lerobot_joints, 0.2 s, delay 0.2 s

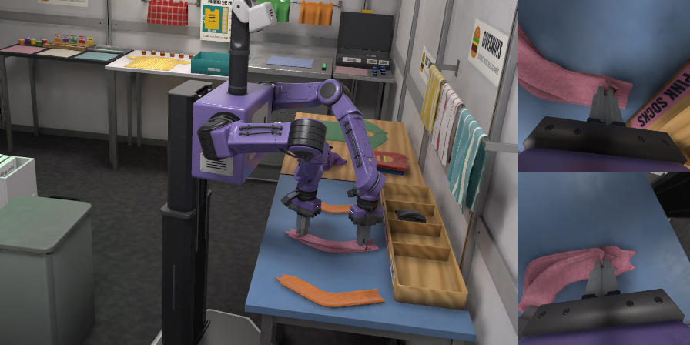R joints 108 20 50 127 -78 -62 52, 312 -57 822, -1 0 -100, -92 39 1, 4. L joints 110 -14 36 71 -25 -57 10, 507 -50 822, 0 0 -100, 87 48 0, 4. Torso joints 745. Base. Camera 574 -1768 1709, -22 90 -37, 96 26 6
{"right_j1.pos": 108.4, "right_j2.pos": 20.4, "right_j3.pos": 50.4, "right_j4.pos": 127.1, "right_j5.pos": -78.3, "right_j6.pos": -62.4, "right_j7.pos": 52.1, "right_grip.pos": 4, "left_j1.pos": 110.1, "left_j2.pos": -14.1, "left_j3.pos": 36.1, "left_j4.pos": 71.2, "left_j5.pos": -25.2, "left_j6.pos": -56.9, "left_j7.pos": 9.6, "left_grip.pos": 4, "t1.pos": 745.2, "forward.pos": 0.0, "left.pos": 0.0, "turn_left.pos": 0.0}

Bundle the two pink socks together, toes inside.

{"right_j1.pos": 108.2, "right_j2.pos": 20.0, "right_j3.pos": 50.4, "right_j4.pos": 126.8, "right_j5.pos": -78.6, "right_j6.pos": -62.2, "right_j7.pos": 52.3, "right_grip.pos": 6, "left_j1.pos": 110.1, "left_j2.pos": -13.9, "left_j3.pos": 36.0, "left_j4.pos": 71.6, "left_j5.pos": -25.4, "left_j6.pos": -56.5, "left_j7.pos": 9.4, "left_grip.pos": 6, "t1.pos": 743.5, "forward.pos": 0.0, "left.pos": 0.0, "turn_left.pos": 0.0}
